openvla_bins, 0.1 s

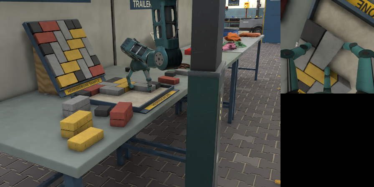R 13 -49 1419, 13 87 48, -46 48 -74, 99, tips 0 -58 152, 50 29 152, -50 29 152. Base. Camera 414, -2 -96 -29

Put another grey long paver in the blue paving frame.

127 125 126 128 128 128 169 128 128 128 128 128 128 128 128 128 128 128 128
